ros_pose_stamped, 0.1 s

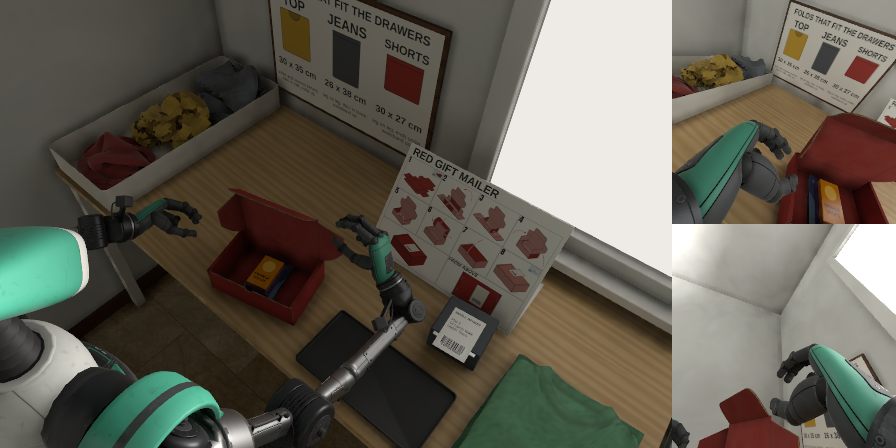R 585 -173 1034, 7 100 6, 36 -8 93, 30, tips 15 24 125, 23 70 125, 7 69 125, -10 40 66, -22 39 59. L 492 169 957, 41 -71 -57, -85 -52 3, 30, tips 15 -24 124, 24 -69 125, 6 -69 125, -10 -40 66, -22 -39 60. Base. Camera -21 -493 1854, 57 31 -76, 49 -87 1
right_pose: {position: {x: 0.5846, y: -0.1732, z: 1.0344}, orientation: {x: -0.151, y: -0.668, z: -0.720, w: 0.108}}
right_gripper: {position: 0.0301}
right_thumb: {thumb_x: 0.0151, thumb_y: 0.0244, thumb_z: 0.1246}
right_index: {index_x: 0.0235, index_y: 0.0695, index_z: 0.1248}
right_middle: {middle_x: 0.0065, middle_y: 0.0694, middle_z: 0.1255}
right_ring: {ring_x: -0.0098, ring_y: 0.0400, ring_z: 0.0658}
right_little: {little_x: -0.0215, little_y: 0.0391, little_z: 0.0592}
left_pose: {position: {x: 0.4921, y: 0.1692, z: 0.9574}, orientation: {x: 0.777, y: -0.428, z: 0.396, w: 0.237}}
left_gripper: {position: 0.0297}
left_thumb: {thumb_x: 0.0152, thumb_y: -0.0241, thumb_z: 0.1239}
left_index: {index_x: 0.0236, index_y: -0.0687, index_z: 0.1254}
left_middle: {middle_x: 0.0059, middle_y: -0.0689, middle_z: 0.1253}
left_ring: {ring_x: -0.0096, ring_y: -0.0402, ring_z: 0.0661}
left_little: {little_x: -0.0215, little_y: -0.0394, little_z: 0.0596}
base: {forward: 0.0000, left: 0.0000, turn_left: 0.000}

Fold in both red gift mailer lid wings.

right_pose: {position: {x: 0.5843, y: -0.1732, z: 1.0341}, orientation: {x: -0.151, y: -0.668, z: -0.720, w: 0.108}}
right_gripper: {position: 0.0299}
right_thumb: {thumb_x: 0.0153, thumb_y: 0.0248, thumb_z: 0.1247}
right_index: {index_x: 0.0234, index_y: 0.0701, index_z: 0.1251}
right_middle: {middle_x: 0.0065, middle_y: 0.0695, middle_z: 0.1255}
right_ring: {ring_x: -0.0099, ring_y: 0.0407, ring_z: 0.0651}
right_little: {little_x: -0.0213, little_y: 0.0384, little_z: 0.0592}
left_pose: {position: {x: 0.5078, y: 0.1648, z: 0.9661}, orientation: {x: 0.790, y: -0.359, z: 0.446, w: 0.217}}
left_gripper: {position: 0.0299}
left_thumb: {thumb_x: 0.0154, thumb_y: -0.0240, thumb_z: 0.1239}
left_index: {index_x: 0.0236, index_y: -0.0689, index_z: 0.1255}
left_middle: {middle_x: 0.0059, middle_y: -0.0690, middle_z: 0.1254}
left_ring: {ring_x: -0.0097, ring_y: -0.0396, ring_z: 0.0661}
left_little: {little_x: -0.0214, little_y: -0.0394, little_z: 0.0596}
